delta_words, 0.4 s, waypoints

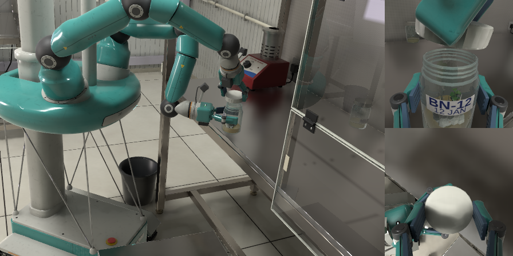R 189 518 1380, 24 84 49, 90 0 -44, 64. L 203 600 1385, 99 0 -14, -14 0 -99, 66. Camera 1414, 4 43 90, 100 -9 0

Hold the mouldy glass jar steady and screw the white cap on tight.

R left 1 down 4 near 2 tipaway 0 close 4 L away 1 tipaway 0 close 21
